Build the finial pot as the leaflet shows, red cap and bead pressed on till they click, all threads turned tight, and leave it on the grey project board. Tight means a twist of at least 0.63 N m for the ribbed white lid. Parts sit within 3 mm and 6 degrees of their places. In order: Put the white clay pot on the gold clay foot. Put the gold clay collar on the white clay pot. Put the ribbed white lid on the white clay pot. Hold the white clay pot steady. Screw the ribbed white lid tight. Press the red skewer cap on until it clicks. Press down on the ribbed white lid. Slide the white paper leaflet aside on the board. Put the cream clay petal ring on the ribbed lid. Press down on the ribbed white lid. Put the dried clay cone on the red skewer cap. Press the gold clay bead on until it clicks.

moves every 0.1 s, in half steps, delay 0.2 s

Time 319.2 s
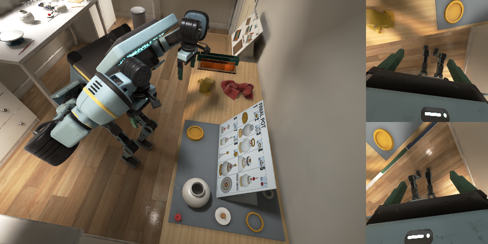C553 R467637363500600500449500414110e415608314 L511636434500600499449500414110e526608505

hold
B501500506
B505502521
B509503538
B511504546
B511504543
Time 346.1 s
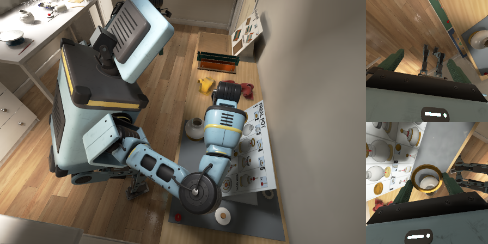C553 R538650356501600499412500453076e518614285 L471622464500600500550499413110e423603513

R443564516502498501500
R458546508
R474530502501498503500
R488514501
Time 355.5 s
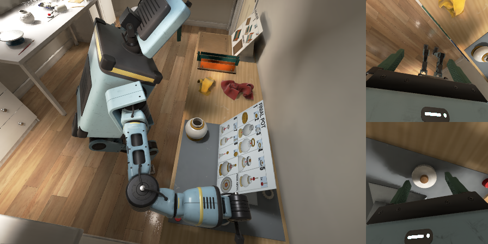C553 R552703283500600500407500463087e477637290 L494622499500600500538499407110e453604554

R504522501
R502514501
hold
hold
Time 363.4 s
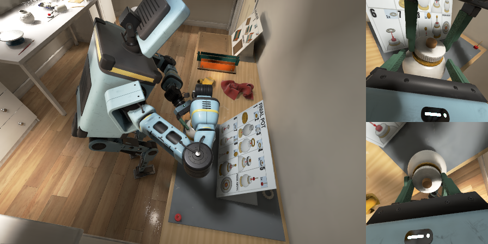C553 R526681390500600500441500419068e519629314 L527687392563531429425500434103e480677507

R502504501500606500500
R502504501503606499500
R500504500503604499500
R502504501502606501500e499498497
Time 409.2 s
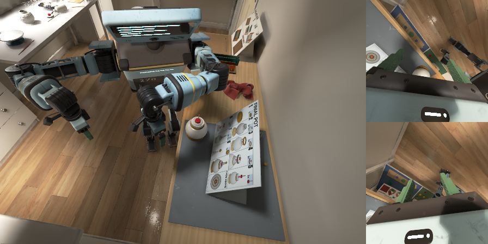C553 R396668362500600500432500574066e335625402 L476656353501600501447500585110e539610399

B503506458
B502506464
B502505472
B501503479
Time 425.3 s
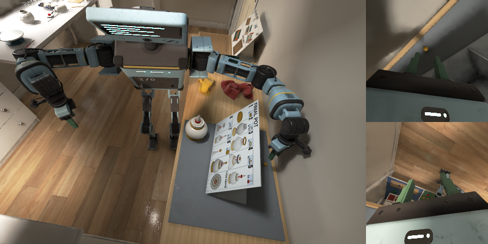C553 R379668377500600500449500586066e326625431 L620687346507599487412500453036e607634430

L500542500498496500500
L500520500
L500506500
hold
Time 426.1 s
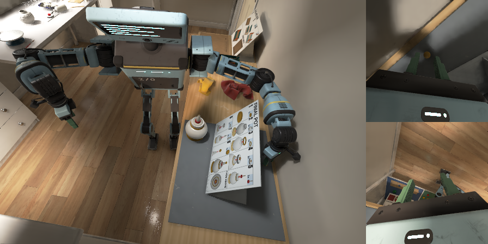C553 R378668377500600500449500586066e326625431 L620703346509598485414500449036e607639430

L500526500
L500518500
L500512500
hold
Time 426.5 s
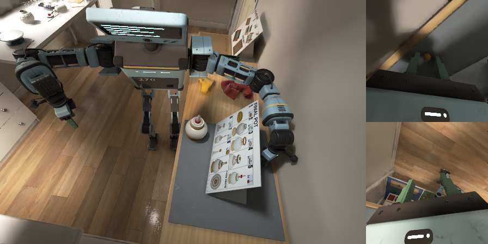C553 R378668377500600500449500586066e326625431 L620708346509598485414500449036e607639429

hold
L500500500500500500476
hold
hold
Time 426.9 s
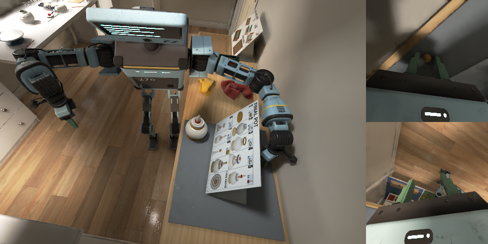C553 R378668377500600500449500586066e326625431 L620709346509598485414500449036e606639429

hold
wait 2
L498484500500502500500
L496464502500506500500
L486442510500516500500
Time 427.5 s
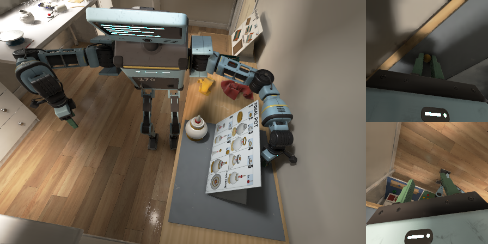C553 R378668377500600500449500586066e326625431 L620709346509598485414500449019e606639429

L476426516500528500500
L474416518500534500500
L472412516500536500500
L472410516502538500500
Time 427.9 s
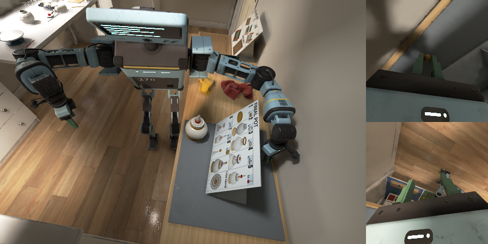C553 R379668377500600500449500586066e326625431 L617697347507598484408500460019e608636433

L472408516502538500500
L472408514500536500500
L472406512500536500500e500474500
Re500494504 L470404513500536500500e496472494
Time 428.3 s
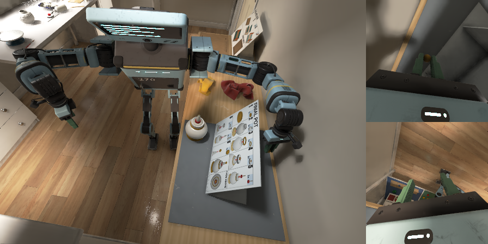C553 R378668377500600500449500586066e326625431 L611677351502598483401500487019e610632437

L468402513500538500500e494472484
L462404513502538500500
L452406511500536500500
L436426515500536500500
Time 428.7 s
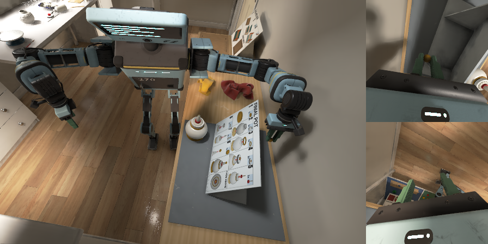C553 R378668377500600500449500586066e326625431 L605656354497598482401500515019e609627436

L420446521500536500500
L406478528502534500500
L401506532502534500500
L403526538500534500500e504502510
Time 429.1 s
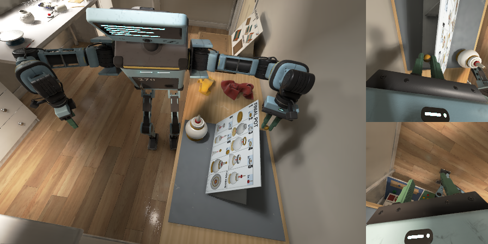C553 R379668377500600500449500586066e326625431 L591639357493598484409500541019e607623432

Re498506500 L405532540500532502500
L407536544502532502500
L407538546502532502500
L407536550500532502500
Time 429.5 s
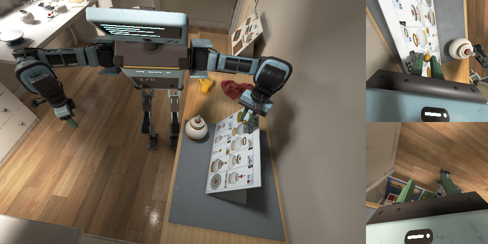C553 R379667377500600500448500586066e326625431 L570643365490598486422501563019e608623433

L409534554500530502500
L409534556502530502500
L411530556502528502500e492496480
L419528553500526502500e488494476
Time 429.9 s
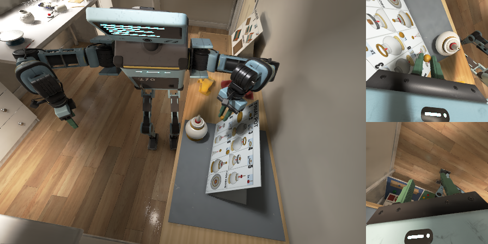C553 R378668377500600500449500586066e326625431 L549650376487598489440501580019e607625432

L429524547500524500500e490494474
L447518537502516500500
L466512523502510502500
L484506510
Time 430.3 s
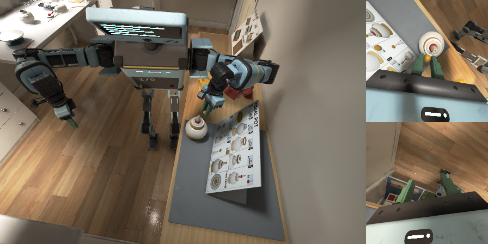C553 R378668377500600500449500586066e326625431 L532656387485599492457501590019e605624427

hold
hold
hold
L502508498
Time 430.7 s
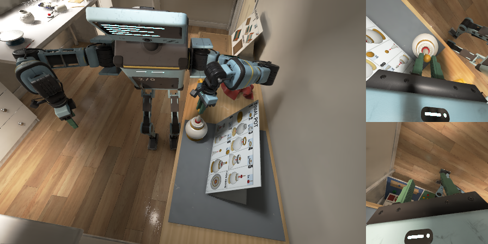C553 R379668377500600500449500586066e326625431 L527658390484598494461500592019e604623424

L502516498
L502520500
L502520500
L500518500
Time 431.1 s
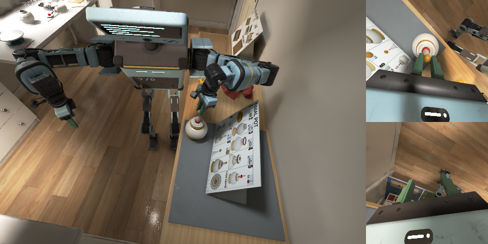C553 R378668377500600500449500586066e326625431 L527660390484598494461499592019e604624425

L500516500
L500512500
L500508500
hold
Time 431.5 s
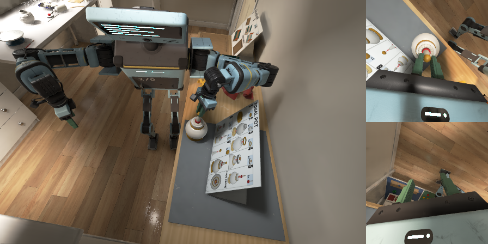C553 R378668377500600500449500586066e326625431 L528664390484598494461500592019e605626425

hold
hold
L500504500
L500510500
L500512500
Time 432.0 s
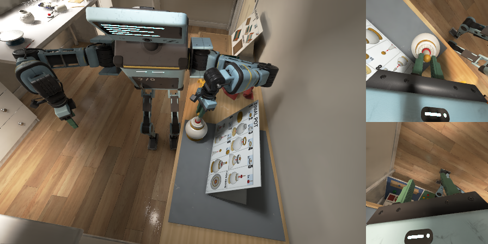C553 R378668377500600500449500586066e326625431 L528664390484598493461500592019e605626426

L500516500
L500520500
L500522500
L500520500
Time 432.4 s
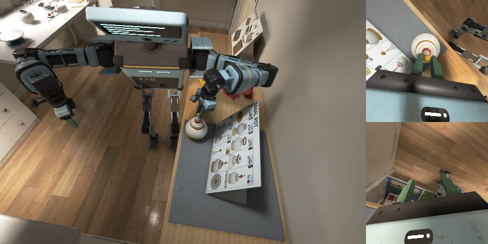C553 R378668377500600500449500586066e326625431 L527665390483598493461500592019e605627426

hold
hold
L502512500500500500504
hold
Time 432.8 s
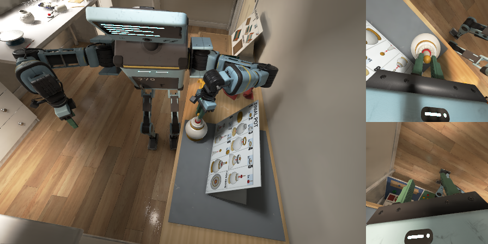C553 R378668377500600500449500586066e326625431 L527667390483598493461500592019e605627426

hold
L500506500502500498500
L500502500502500498513
hold
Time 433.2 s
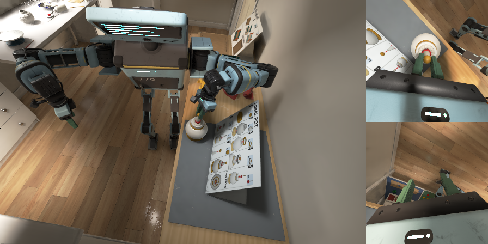C553 R378668377500600500449500586066e326625431 L528667390483598492461500592019e605628426

L500498500
hold
L500496500
L500488500
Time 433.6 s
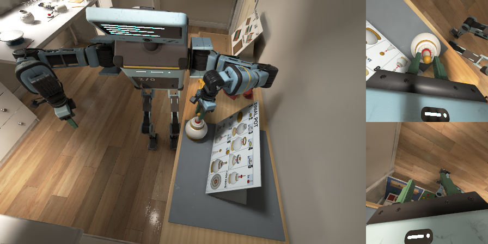C553 R378668377500600500449500586066e326625431 L528667390484598493461500592032e605628426

L500476498
L500460494
L500448488
L500438472e484472478
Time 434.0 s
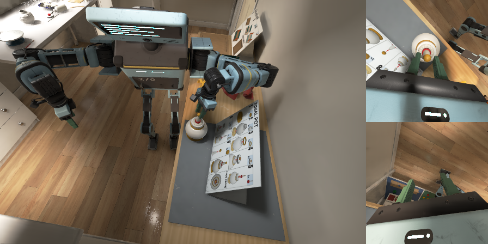C553 R379668377500600500449500586066e326625431 L528662389484598493461500592032e604626425

L499436460500500500528e482470474
L499446456e477476470
L499462460e482480476
L501484470e488492484
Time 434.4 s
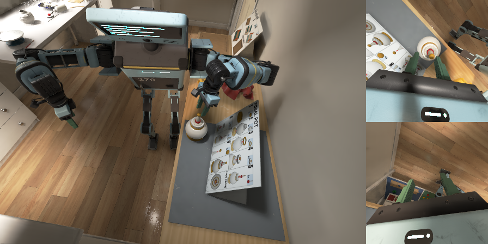C553 R378668377500600500449500586066e326625431 L527650383484598493461500592047e602621421

L502500482
hold
hold
hold
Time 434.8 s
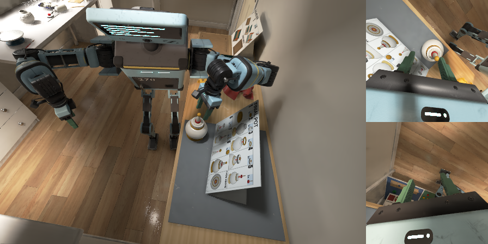C553 R378668377500600500449500586066e326626431 L528647377484598493461500592060e599619418

hold
hold
hold
hold
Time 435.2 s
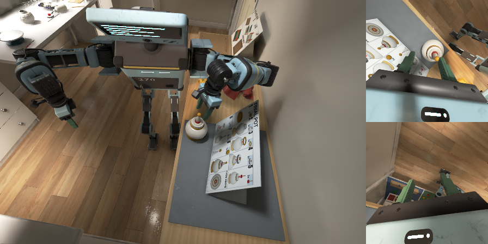C553 R378668377500600500449500586066e326625431 L528647377484598493461500592060e599619417

hold
hold
hold
hold
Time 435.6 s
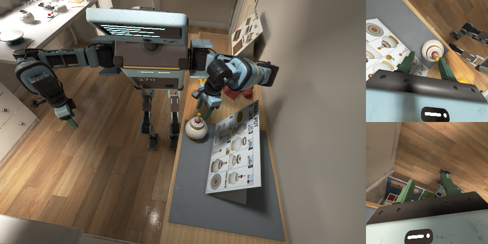C553 R378668377500600500449500586066e326625431 L528647377484598493461500592060e599619417

done
